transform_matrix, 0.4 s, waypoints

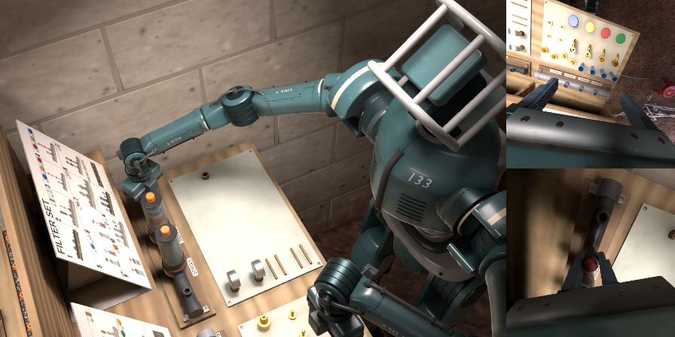R 542 -502 101, 0 0 -100, -90 -44 0, 27. L 406 199 413, 0 0 -100, 0 100 0, 110. Base. Camera 721 586 1530, -27 -57 -78, -88 48 -5
right matrix: 0.436 -0.900 0.001 0.542 -0.900 -0.436 0.001 -0.502 -0.001 -0.002 -1.000 0.101; gripper: 0.027
left matrix: -1.000 0.000 0.000 0.406 0.000 1.000 0.000 0.199 0.000 0.000 -1.000 0.413; gripper: 0.110
base: 0.000 0.000 0.000

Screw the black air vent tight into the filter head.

right matrix: -0.417 -0.909 0.000 0.541 -0.909 0.417 0.001 -0.503 -0.001 0.000 -1.000 0.101; gripper: 0.023
